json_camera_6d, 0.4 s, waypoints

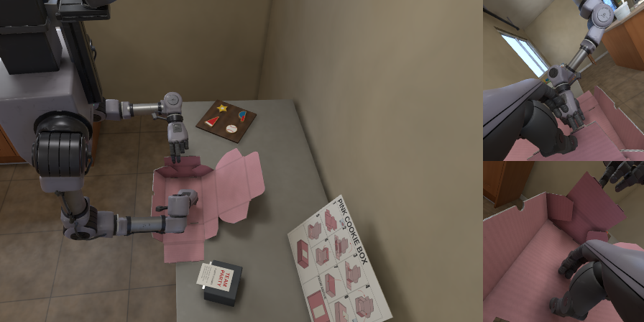R -231 194 1433, 1 63 78, 3 -78 63, 42, tips 15 17 124, 23 74 126, 5 75 126, -11 40 66, -27 38 60. L -267 -16 1408, 1 89 45, -23 -44 87, 42, tips 15 -19 125, 23 -75 125, 5 -75 126, -11 -40 66, -27 -38 59. Base. Camera 1252, 8 -64 -76
{"right": {"position": [-0.231, 0.194, 1.433], "rotation": [-1.000, -0.015, 0.024, 0.027, -0.777, 0.628], "gripper": 0.042, "thumb": [0.015, 0.017, 0.124], "index": [0.023, 0.074, 0.126], "middle": [0.005, 0.075, 0.126], "ring": [-0.011, 0.040, 0.066], "little": [-0.027, 0.038, 0.060]}, "left": {"position": [-0.267, -0.016, 1.408], "rotation": [-0.974, 0.112, -0.198, -0.227, -0.435, 0.871], "gripper": 0.042, "thumb": [0.015, -0.019, 0.125], "index": [0.023, -0.075, 0.125], "middle": [0.005, -0.075, 0.126], "ring": [-0.011, -0.040, 0.066], "little": [-0.027, -0.038, 0.059]}, "base": [0.000, 0.000, 0.000]}

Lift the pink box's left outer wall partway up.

{"right": {"position": [-0.235, 0.203, 1.441], "rotation": [-1.000, -0.017, 0.021, 0.026, -0.781, 0.624], "gripper": 0.039, "thumb": [0.016, 0.021, 0.125], "index": [0.023, 0.076, 0.125], "middle": [0.005, 0.076, 0.125], "ring": [-0.011, 0.040, 0.067], "little": [-0.027, 0.038, 0.060]}, "left": {"position": [-0.269, -0.020, 1.406], "rotation": [-0.973, 0.111, -0.200, -0.229, -0.430, 0.873], "gripper": 0.041, "thumb": [0.015, -0.019, 0.124], "index": [0.023, -0.075, 0.125], "middle": [0.005, -0.075, 0.126], "ring": [-0.011, -0.040, 0.065], "little": [-0.027, -0.038, 0.059]}, "base": [0.000, 0.000, 0.000]}
